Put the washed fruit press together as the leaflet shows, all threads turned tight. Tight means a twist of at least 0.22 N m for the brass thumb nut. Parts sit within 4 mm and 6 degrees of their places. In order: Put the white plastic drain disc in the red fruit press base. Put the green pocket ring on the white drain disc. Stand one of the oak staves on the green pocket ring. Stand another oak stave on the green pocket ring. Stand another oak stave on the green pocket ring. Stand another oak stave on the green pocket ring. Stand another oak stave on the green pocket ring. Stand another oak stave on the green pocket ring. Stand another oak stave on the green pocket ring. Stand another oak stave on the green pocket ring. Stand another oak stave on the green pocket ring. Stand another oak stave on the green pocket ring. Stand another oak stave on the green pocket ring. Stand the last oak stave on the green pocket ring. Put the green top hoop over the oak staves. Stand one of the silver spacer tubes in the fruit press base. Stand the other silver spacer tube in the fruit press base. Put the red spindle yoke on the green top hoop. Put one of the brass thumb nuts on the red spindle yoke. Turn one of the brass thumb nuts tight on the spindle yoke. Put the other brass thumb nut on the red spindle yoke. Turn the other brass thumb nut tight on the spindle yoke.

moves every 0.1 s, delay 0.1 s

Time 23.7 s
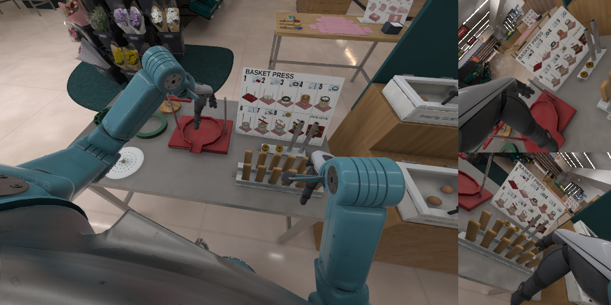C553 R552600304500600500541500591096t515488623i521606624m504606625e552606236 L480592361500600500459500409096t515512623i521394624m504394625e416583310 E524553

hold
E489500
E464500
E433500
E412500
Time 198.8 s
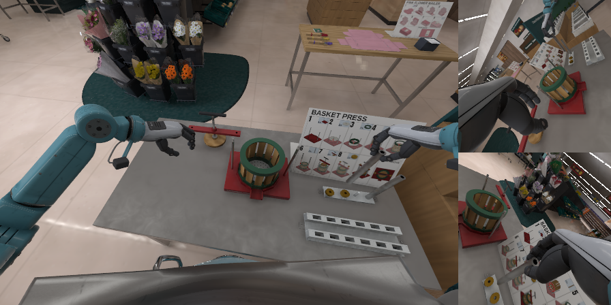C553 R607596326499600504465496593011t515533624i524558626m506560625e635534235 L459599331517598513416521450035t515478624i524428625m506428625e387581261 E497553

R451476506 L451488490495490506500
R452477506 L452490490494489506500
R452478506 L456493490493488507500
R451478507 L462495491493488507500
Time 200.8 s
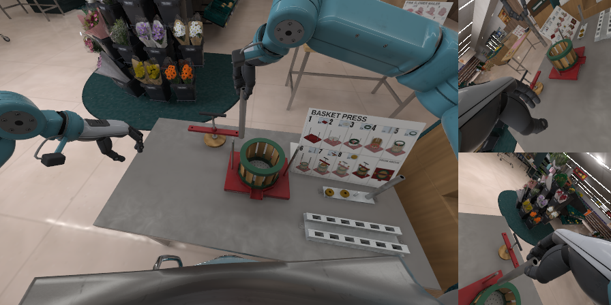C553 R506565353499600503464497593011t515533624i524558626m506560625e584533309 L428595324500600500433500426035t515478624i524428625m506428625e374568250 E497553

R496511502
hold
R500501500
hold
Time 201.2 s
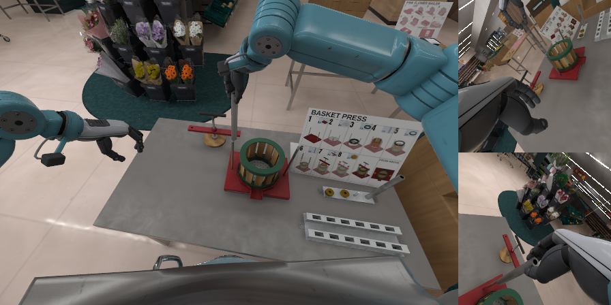C553 R504569354499600504464496593011t515533624i524558626m506560625e583534309 L428595324500600500433500426035t515478624i524428625m506428625e374568250 E497553

hold
hold
hold
hold
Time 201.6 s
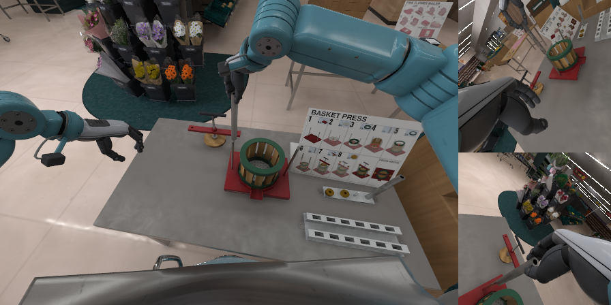C553 R504569354499600504464496593011t515533624i524558626m506560625e583535309 L428595324500600500433500426035t515478624i524428625m506428625e374568250 E497553

R499501501
R498502501
R498502501
R498502501
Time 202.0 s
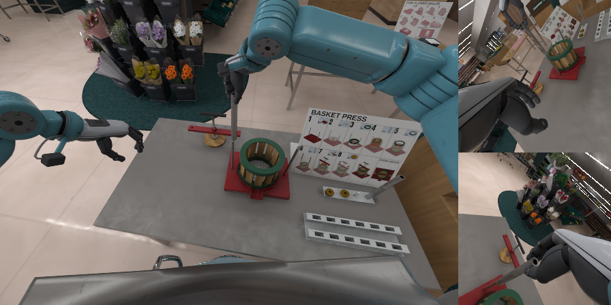C553 R503570354499600504464496593011t515533624i524558626m506560625e582535309 L428595324500600500433500426035t515478624i524428625m506428625e374568250 E497553

R498502501e500496500
R499503501e500498500
R500504501
R500505501
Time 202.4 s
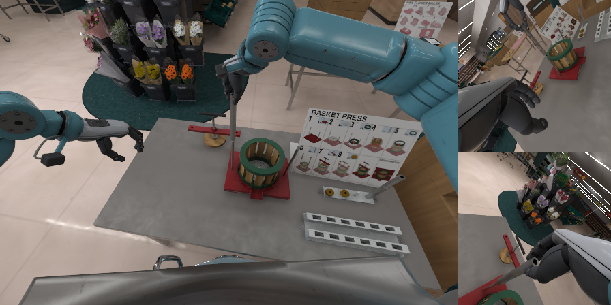C553 R503571355499600504464496593011t515533624i524558626m506560625e582535309 L428595324500600500433500426035t515478624i524428625m506428625e374568250 E497553

R499505501
R499504502
R499503503
R499503503
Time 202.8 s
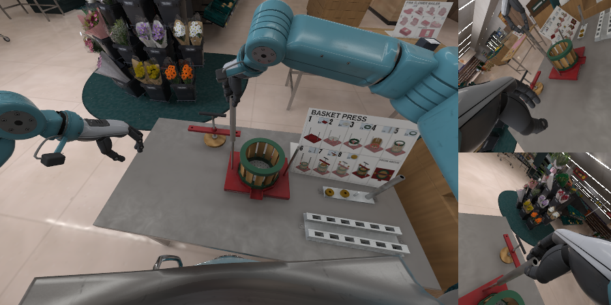C553 R502573356499600503464496593011t515533624i524558626m506560625e582536310 L428595324500600500433500426035t515478624i524428625m506428625e374568250 E497553

R498503503
R499504502
R499505501
R500504500
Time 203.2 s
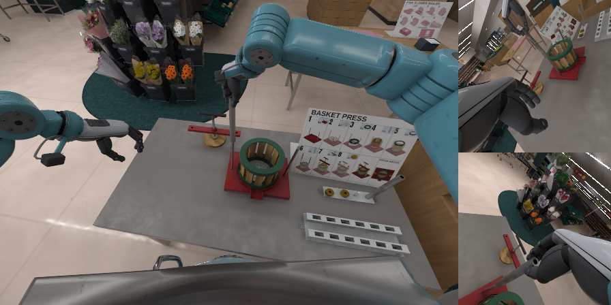C553 R502574357499600503464496593011t515533624i524558626m506560625e581537310 L428595324500600500433500426035t515478624i524428625m506428625e374568250 E497553

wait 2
R500500500
hold
R500502499
R502510496
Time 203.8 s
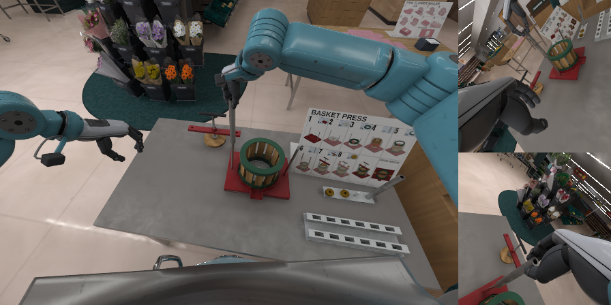C553 R502575357499600503464496593011t515533624i524558626m506560625e581537310 L428595324500600500433500426035t515478624i524428625m506428625e374568250 E497553

R503521494
R503532494
R502541496
R501548499e502522497
